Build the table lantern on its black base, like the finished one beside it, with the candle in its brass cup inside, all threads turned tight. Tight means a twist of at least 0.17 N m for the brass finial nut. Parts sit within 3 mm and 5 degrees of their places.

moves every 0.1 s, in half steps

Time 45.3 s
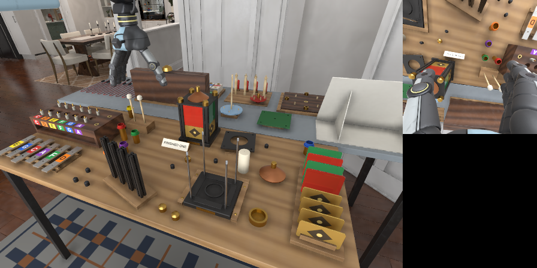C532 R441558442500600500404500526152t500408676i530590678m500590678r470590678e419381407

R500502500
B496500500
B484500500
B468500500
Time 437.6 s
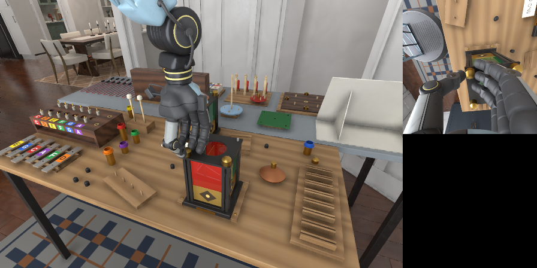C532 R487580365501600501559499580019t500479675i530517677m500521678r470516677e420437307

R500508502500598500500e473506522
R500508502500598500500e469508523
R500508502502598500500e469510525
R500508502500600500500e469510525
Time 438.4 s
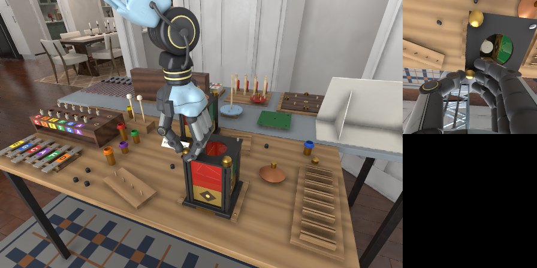C532 R487580365501600500590498457019t500479676i530517677m500521678r470516677e408441317

R502508502498610500500
R502508500500612500500
R502508500500614498500e447536556
R502508500500614500500t500505499e446542562
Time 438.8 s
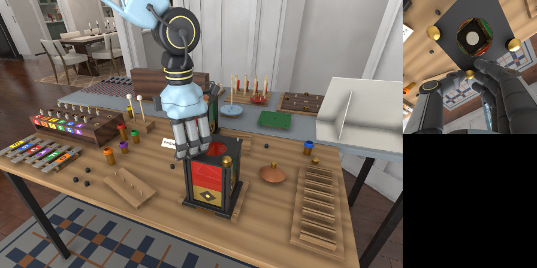C532 R487580365500600499536499407019t500478676i530517677m500521678r470516677e400446326

R502508500498614500500
R502506500498598500500t500507498i500499499m500494498r500499500
R500506500498558500500m500493498
R500506498500522500500t500508497i500498499r500498499
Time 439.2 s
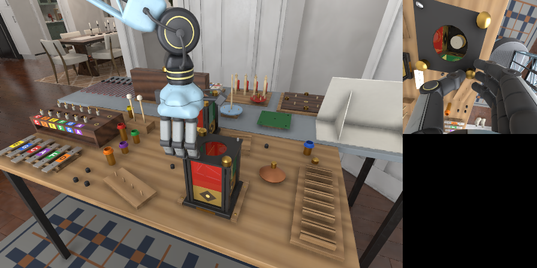C532 R487580365500600498474498403019t500479676i530517677m500521678r470515677e391454337

R502506498t500509497i500498500m500491498r500498499
hold
R500502500t500510497i500498500r500498500
Rm500491497
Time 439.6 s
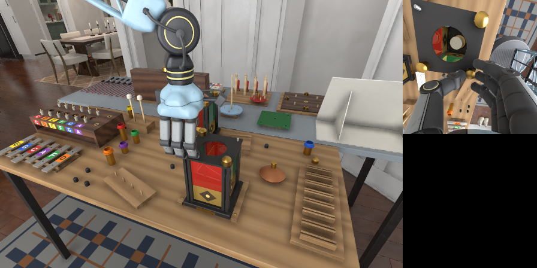C532 R487580365500600499473499404018t500479676i530515677m500521678r470513676e391454337

Rm500490497
Ri500499500m500489497r500499500
R500502500
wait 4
R500502500
hold
hold
Rt500505499i500501501m500490497r500501501
Rt500502499i500501500m500494498r500501500
R500506498t500501500m500498500r500500499
R499508496t500500499m500501500
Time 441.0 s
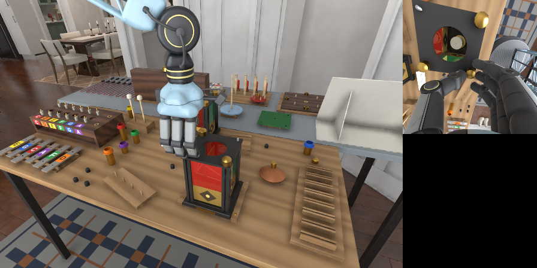C532 R487580365500600499473499404018t500480676i530514677m500522679r470513676e391454336

R500508498t500500499r500501500
R500508498t500499500i500501500m500501500
Ri500502500m500501500r500502501
Rt500497500i500504500m500504499r500504500
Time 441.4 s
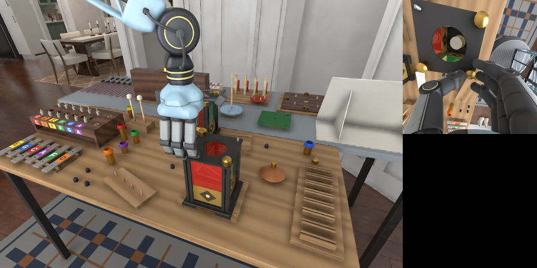C532 R487580365500600499473499404022t500478676i530515677m500524679r470513676e391454337

Rt500492500i500509501m500506499r500511501
Rt500492500i500509501m500504499r500511501
Ri500507501m500501500
Rt500499500m500499500r500504501
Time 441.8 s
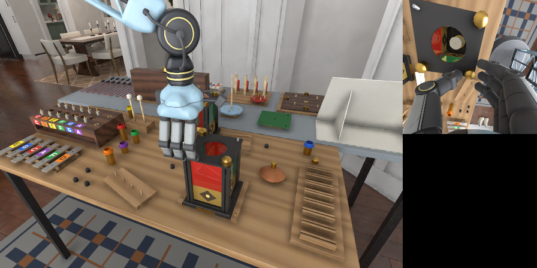C532 R487581365500600499473499404034t500471676i530524678m500528678r470524677e391454337

Ri500502500
Rm500499500
R500500500r500501500
R500492500
R500470500
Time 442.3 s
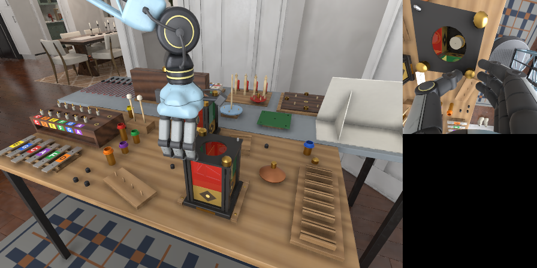C532 R487580365500600499473499404032t500471676i530526678m500527678r470526678e391454336

R500448500
R502436500
R502442500
R500466500
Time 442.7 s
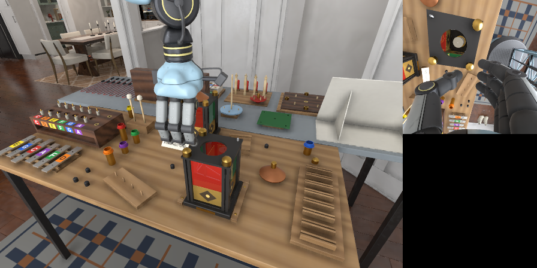C532 R487567365500600499473499404032t500471676i530526678m500527678r470526678e389450330

hold
R500502500
hold
hold
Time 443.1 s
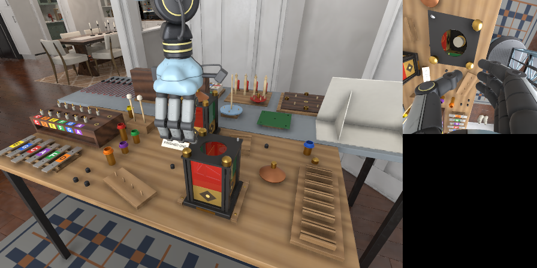C532 R487567365500600499473499404032t500471676i530526678m500527678r470526678e388450330

hold
B502500500
B512500500
B528500500
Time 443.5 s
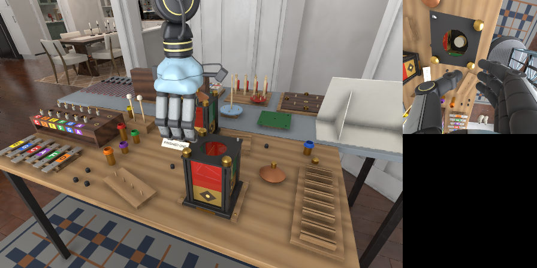C532 R487566367500600499473499404032t500471676i530526678m500527678r470526678e389450331

B543500500
B549500500
B544500499
B531500499
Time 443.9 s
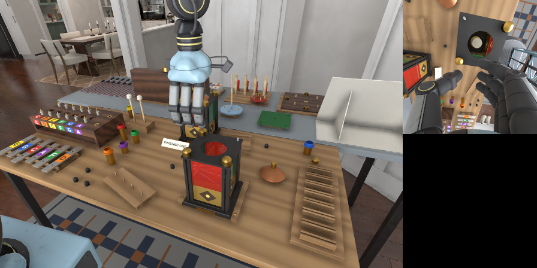C532 R493567385500600498473498404032t500471676i530526678m500527678r470526678e393450348

hold
hold
hold
hold
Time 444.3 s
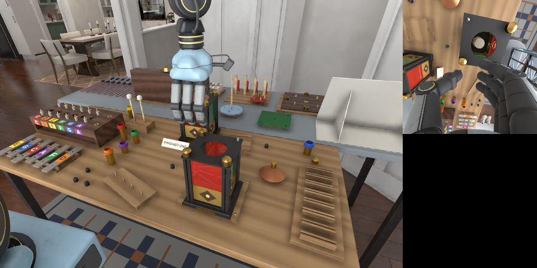C532 R493567386500600499473499404032t500471676i530526678m500527678r470526678e395450351

hold
hold
R514478502500492500500t500499500i500502500m500501500r500501500
R535458507500484500500e521492493
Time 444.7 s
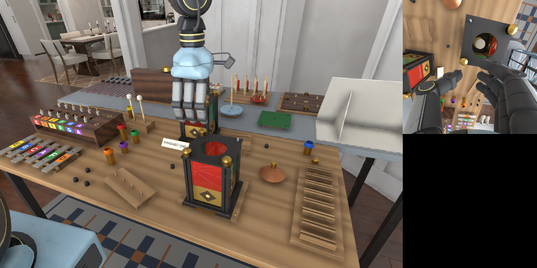C532 R494566386500600499474499403032t500471676i530526678m500527678r470526678e395449351

R570458512500474500500e533516534
R596476521500466500500e542550583
R611498527500460500500e554574610
R613512524500456500500e566582606
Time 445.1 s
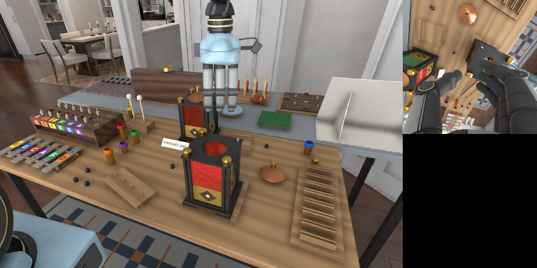C532 R513560391500600498500498400034t500470676i530528678m500528678r470527678e403457364

R612520520502454500500e582566579
R610528523502452500500e595542545
R610532523502450498500e604524522
R610538521502448498500e607524513
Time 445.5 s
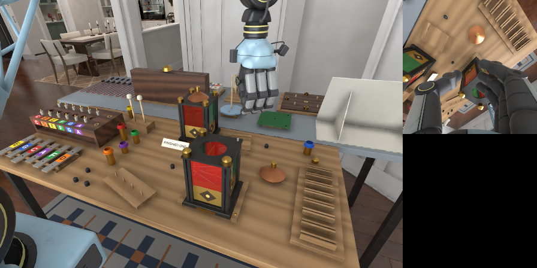C532 R535565395500600498533498406034t500470676i530528678m500528678r470527678e422468376

R612540522502444498500e609528511
R615548524504442497500e612536508
R619552526504438497500
R619560526502436498500
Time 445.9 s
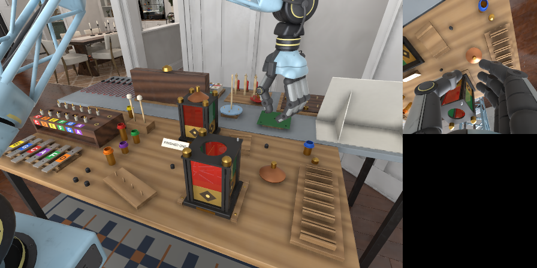C532 R555573399500600498564499423034t500470676i530528678m500528678r470527678e445476378

R623566527502436498500
R621574525504436497500e621568497
R618580524504438497500
R613586524504440497500
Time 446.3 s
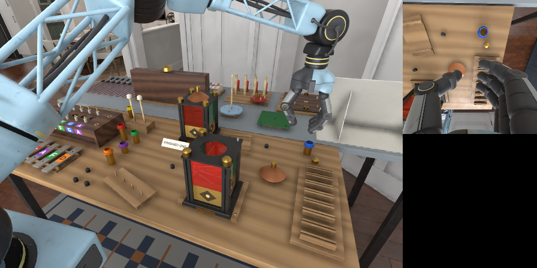C532 R582589404500600499593499463034t500470676i530528678m500528678r470527678e470490378

R607594525502444498500
R594604521502450498500
R575610518504458497500
R552604513504468497500e557576492
